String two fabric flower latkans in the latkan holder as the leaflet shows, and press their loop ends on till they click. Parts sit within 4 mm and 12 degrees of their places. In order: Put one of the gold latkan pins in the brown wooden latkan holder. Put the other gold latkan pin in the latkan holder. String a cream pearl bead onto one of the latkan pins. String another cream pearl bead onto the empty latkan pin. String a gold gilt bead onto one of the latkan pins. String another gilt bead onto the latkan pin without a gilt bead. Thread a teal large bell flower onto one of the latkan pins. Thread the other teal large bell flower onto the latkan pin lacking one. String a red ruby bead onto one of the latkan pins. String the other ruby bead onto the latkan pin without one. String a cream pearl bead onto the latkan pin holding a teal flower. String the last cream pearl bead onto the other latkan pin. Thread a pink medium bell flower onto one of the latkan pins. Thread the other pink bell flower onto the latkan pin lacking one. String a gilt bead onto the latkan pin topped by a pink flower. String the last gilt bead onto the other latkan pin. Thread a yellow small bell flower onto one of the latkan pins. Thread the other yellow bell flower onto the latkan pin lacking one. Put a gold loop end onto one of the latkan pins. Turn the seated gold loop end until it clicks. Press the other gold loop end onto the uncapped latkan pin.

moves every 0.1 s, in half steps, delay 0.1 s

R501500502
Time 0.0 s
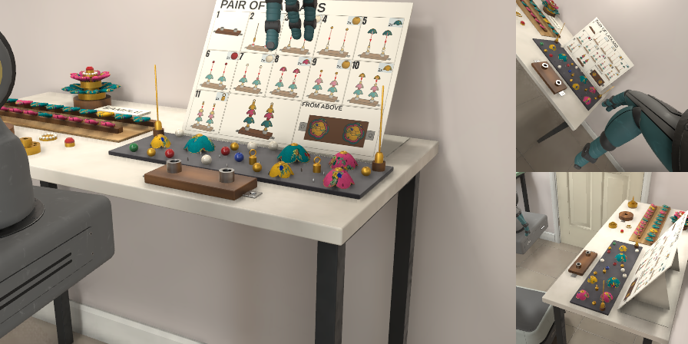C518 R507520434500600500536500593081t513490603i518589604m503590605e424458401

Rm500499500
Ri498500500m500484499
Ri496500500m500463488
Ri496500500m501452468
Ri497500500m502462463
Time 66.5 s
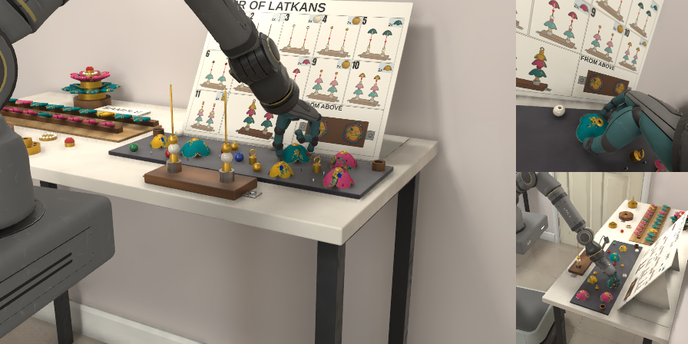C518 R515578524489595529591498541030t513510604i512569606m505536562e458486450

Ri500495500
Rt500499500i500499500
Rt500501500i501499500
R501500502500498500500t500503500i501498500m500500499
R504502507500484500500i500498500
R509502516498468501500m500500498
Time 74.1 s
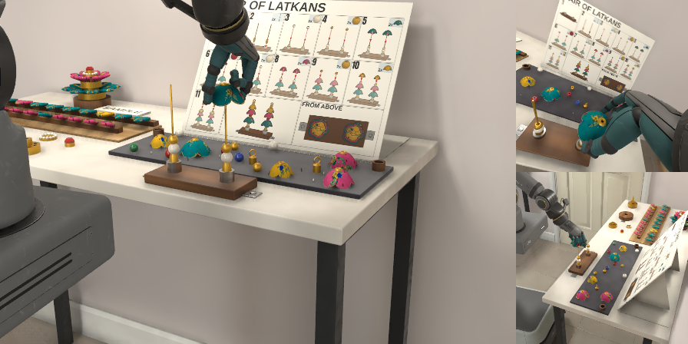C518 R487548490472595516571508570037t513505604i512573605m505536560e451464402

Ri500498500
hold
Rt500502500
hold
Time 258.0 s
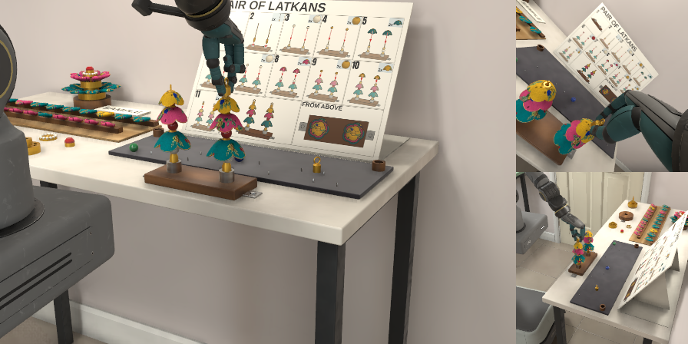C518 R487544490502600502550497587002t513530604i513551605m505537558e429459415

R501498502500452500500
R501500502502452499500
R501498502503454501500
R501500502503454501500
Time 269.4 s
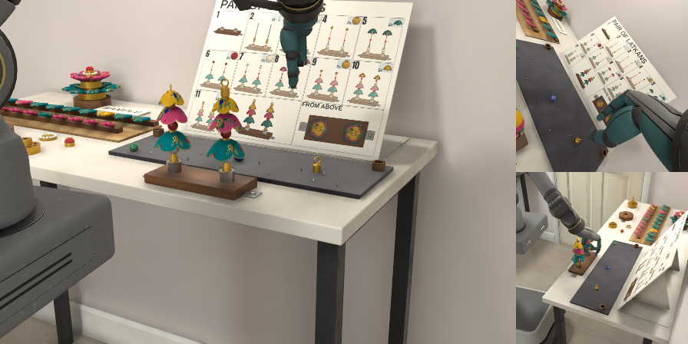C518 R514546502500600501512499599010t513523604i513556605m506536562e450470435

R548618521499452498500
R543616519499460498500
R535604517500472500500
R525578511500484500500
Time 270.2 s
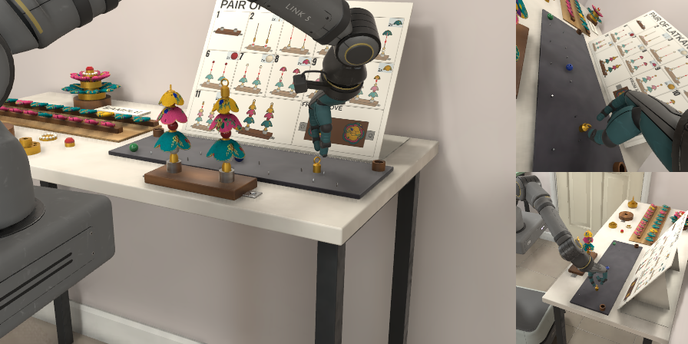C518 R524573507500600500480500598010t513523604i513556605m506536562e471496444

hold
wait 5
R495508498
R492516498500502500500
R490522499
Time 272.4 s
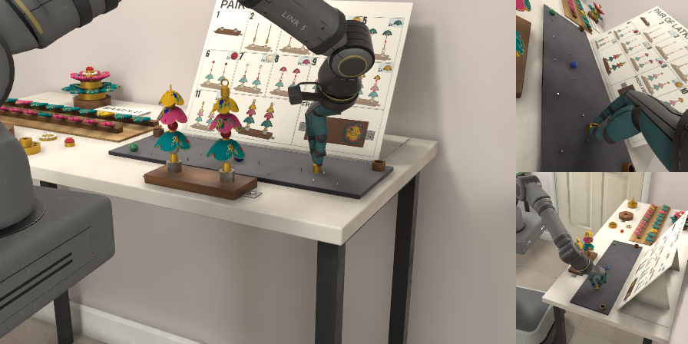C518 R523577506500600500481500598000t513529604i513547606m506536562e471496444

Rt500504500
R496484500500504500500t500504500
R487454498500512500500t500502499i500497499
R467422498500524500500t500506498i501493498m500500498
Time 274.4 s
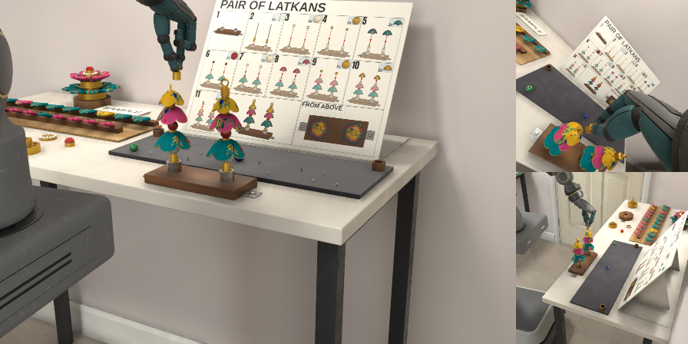C518 R467537502500600500561500579000t513533604i514543605m506537553e427458413

hold
hold
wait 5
R493502499505496497500
R487504501510490497500
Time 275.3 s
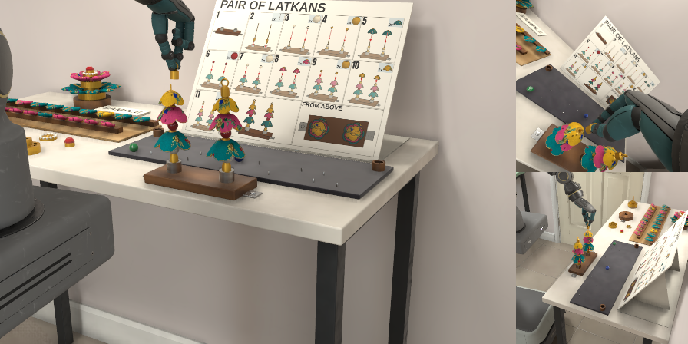C518 R467537502500600500562500579000t513533604i514543605m506537553e427458413

R487508501511490496500
R493512499
R498518501
R501518502500500500500
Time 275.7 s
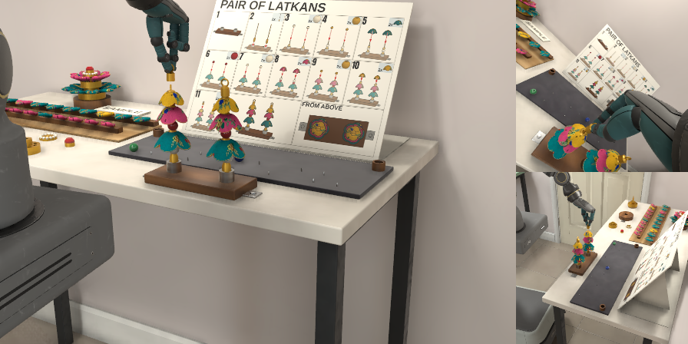C518 R465538502502600505558495581000t513533604i514543605m506537553e427458411

R501514502
hold
hold
R502500499
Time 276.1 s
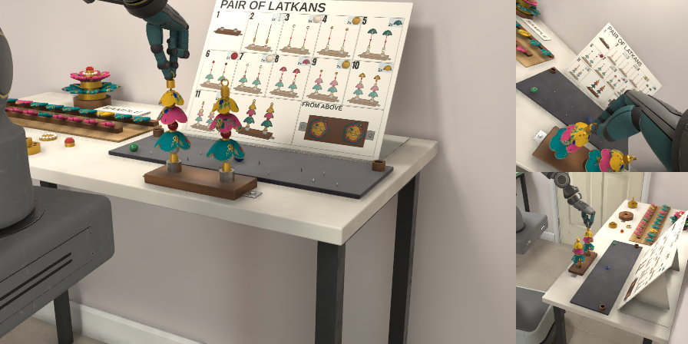C518 R465541502502600505558495581000t513533604i514543605m506537553e427458412

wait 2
R500502500
R500504500
R500506500
R503506501
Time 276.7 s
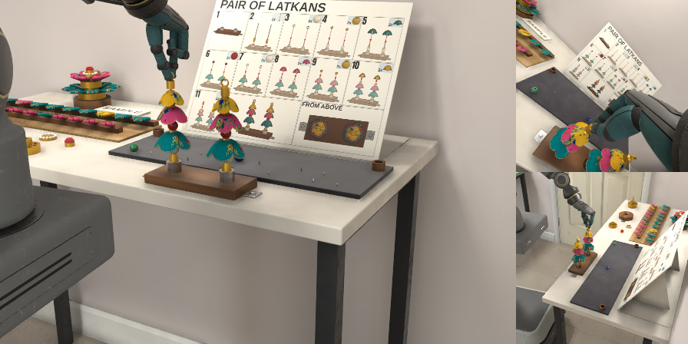C518 R465541502502600505558495581000t513533604i514543605m506537553e427458412

R503506501
hold
hold
R500508500t502510497i502489496
R500512500t503519492i504481490m500500501
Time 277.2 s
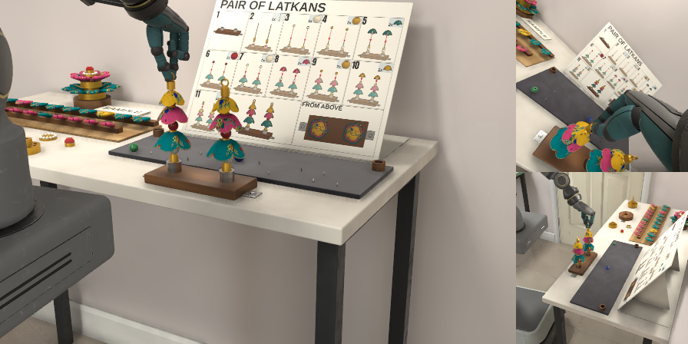C518 R465542502502600505558494581000t513533604i514543605m506537553e427458413

R500516500t504527487i506473484
R502520499t504527486m500501500
R502524499
R502526499m500500499
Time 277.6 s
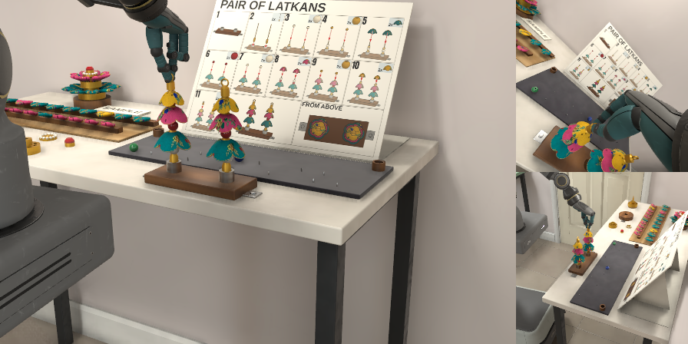C518 R465542502502600506558494581000t512533604i514542605m506537554e427458413

Ri506473484m500500499
R502526499
hold
hold
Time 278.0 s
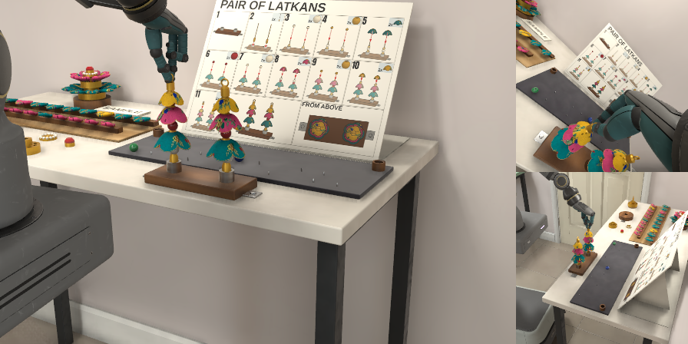C518 R465542502502600507558493581000t512534604i514542605m506538553e427458413

hold
R503512498t502514494i503485493
R504502500t501500500i500499500
R504498500t500499500i500501500
R504496500t500499500i500502500
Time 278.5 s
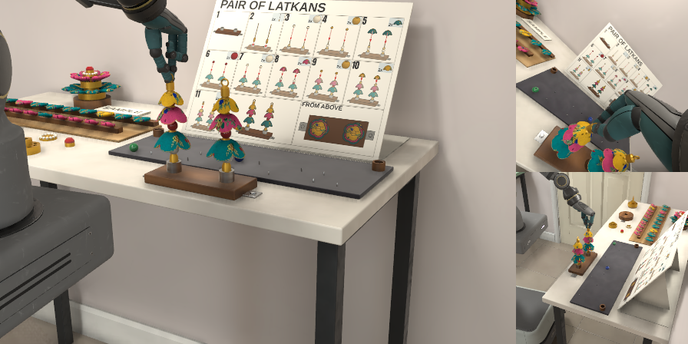C518 R465542502502600506558494581000t512533604i514543605m506538553e427458413

Rt500498500i500502500
R503498501t500498500i499504500
Rt501492500i498514500m500499504
Rt501484500i498522498m500500505
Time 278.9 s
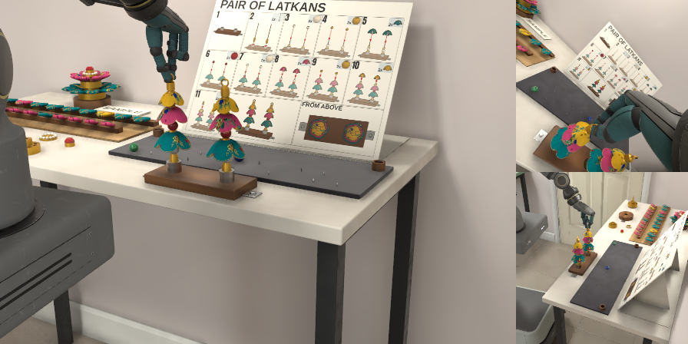C518 R465542502502600505558495581000t511530604i514543605m506538553e427458413

Rt501486500i499518498m500500505
Rt501493500i500509499m500500504
Ri500501501m500499504
Rm500499504
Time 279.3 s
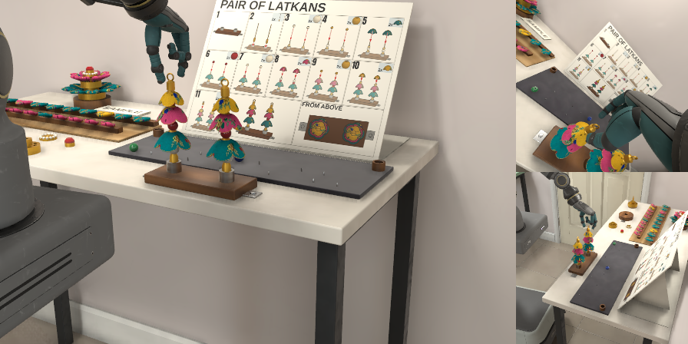C518 R465542502502600505558495581021t512517604i512562604m506537558e427458413

R500488500t500501500
R501468502
R508444489
R520430470
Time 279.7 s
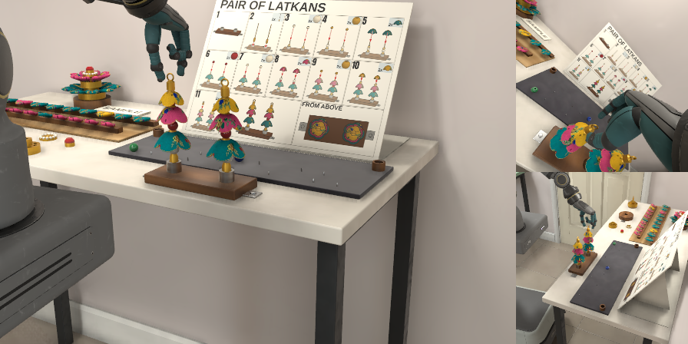C518 R465540502502600505558495581019t513518604i513561605m506536562e427458412

R536428445e514504419
R546436426
R546452423
R541468431
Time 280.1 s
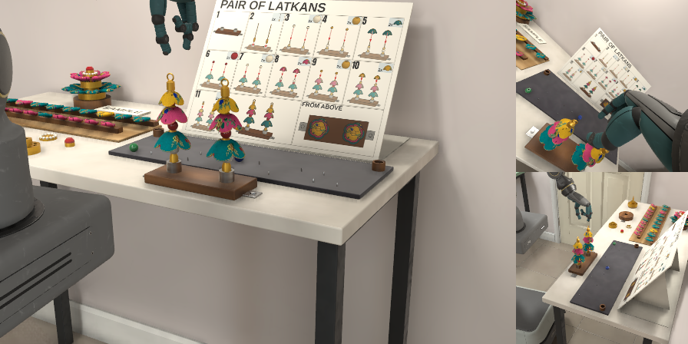C518 R469529495502600506558494581018t513518604i513561605m506536562e428459401

R530482451
R520490470
R511494487
R506498494
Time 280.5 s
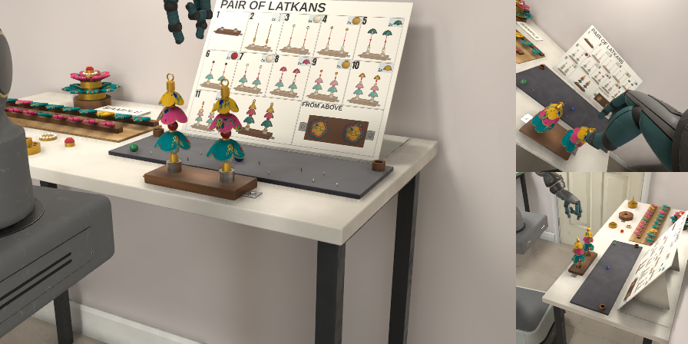C518 R475524486502600506558494581018t513518604i513561605m506536562e430461391

hold
hold
hold
hold
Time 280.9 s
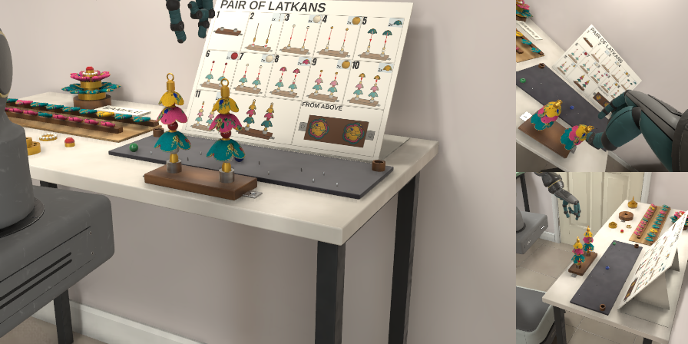C518 R475524485502600505558495581018t513518604i513561605m506536562e430461390

hold
hold
hold
hold
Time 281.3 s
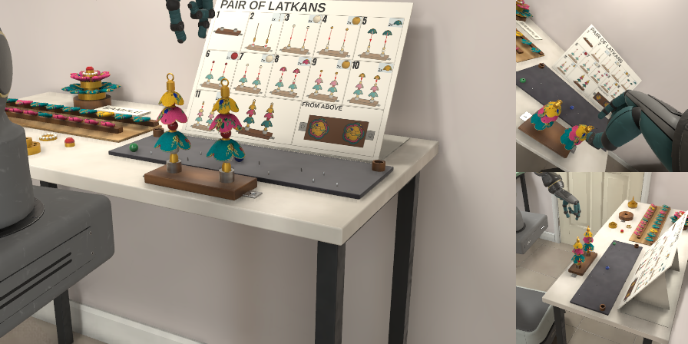C518 R475524485502600505558495581018t513518604i513561605m506536562e430461390

hold
hold
hold
hold
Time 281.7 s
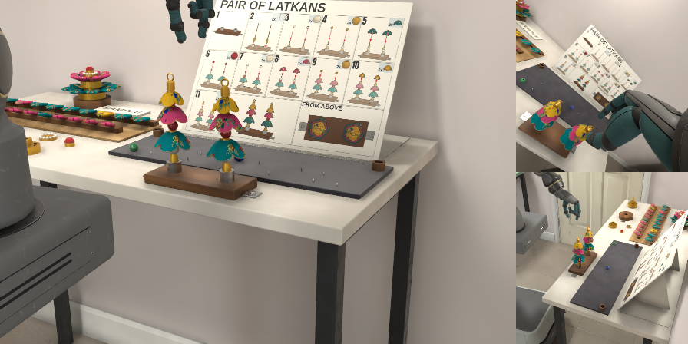C518 R475524485502600505558495581018t513518604i513561605m506536562e430461390

done
